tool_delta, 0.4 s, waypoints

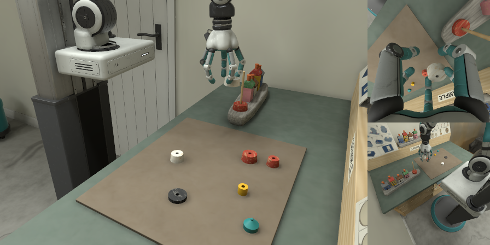R 128 272 895, 6 100 -4, 85 -7 -52, 73, tips 0 -44 146, 42 -13 147, 28 36 147, -27 36 147, -42 -14 147. Base. Camera 1292, 0 44 90, 100 -1 0

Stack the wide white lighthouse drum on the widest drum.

R591497465500501491486t500500500i500500500m486498498r514498498l500500500 B500500500
